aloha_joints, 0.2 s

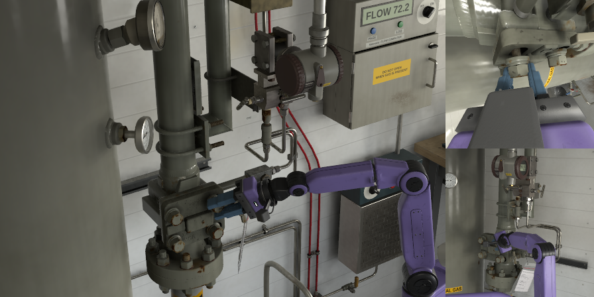R joints -55 43 4 95 -21 14 96, 582 198 1313, 92 11 -37, -32 -32 -89, 31. Camera 150 1709 2285, 23 -86 -46, -97 -25 -3
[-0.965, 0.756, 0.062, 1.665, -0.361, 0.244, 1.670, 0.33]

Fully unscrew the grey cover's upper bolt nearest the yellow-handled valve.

[-0.959, 0.737, 0.096, 1.619, -0.372, 0.307, 1.653, 0.23]
